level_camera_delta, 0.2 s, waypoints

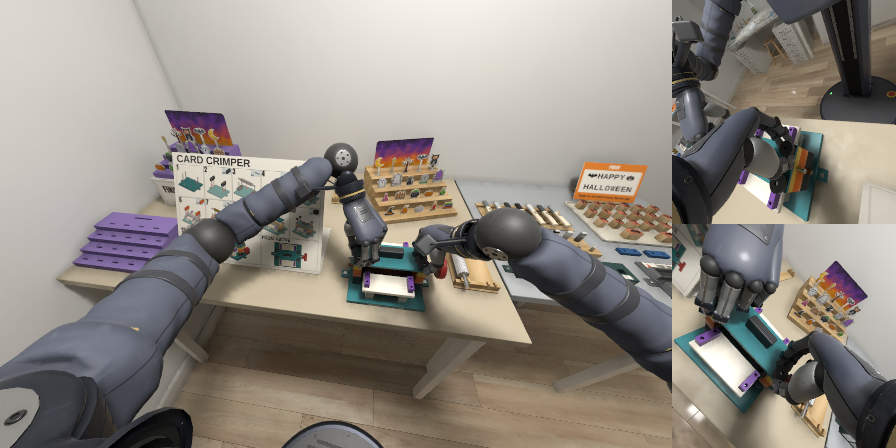R 202 411 321, 0 100 0, -15 0 99, 18, tips 16 29 124, 23 62 124, 6 63 124, -10 40 62, -21 39 56. L 53 411 343, 0 100 0, -54 0 84, 17, tips 15 -31 124, 24 -63 125, 6 -63 124, -10 -40 63, -21 -39 56. Base. Camera 523, 0 67 74, 100 0 0

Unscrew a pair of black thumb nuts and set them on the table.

R500500500499452500484t502522492i499492497m500493497r500500498l500500498 L500499499500452500485t503481494i498510497m500509496r500500497l500500498 B500500500
